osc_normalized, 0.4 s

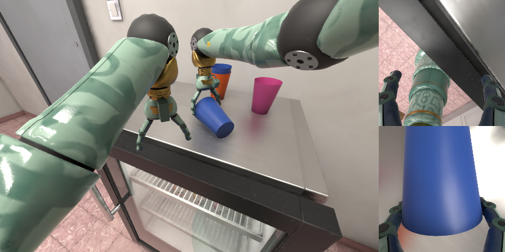R 475 -212 41, -19 -2 -98, -9 100 0, 72, tips 0 -42 97, 0 41 97. L 352 -63 55, 0 0 -100, 0 -100 0, 83, tips 0 50 96, 0 -49 97. Camera 116 -31 249, 78 -28 -56, -34 -94 0

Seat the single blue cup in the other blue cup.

[0.039, -0.028, 0.214, 0.003, -0.091, 0.000, -0.34, 0.000, 0.018, -0.003, 0.000, -0.013, -0.002, 0.000, 0.000, 0.000, 0.000, 0.000, 0.000, -1.00, 0.000, 0.000, 0.000, 0.000, 0.000, 0.000]
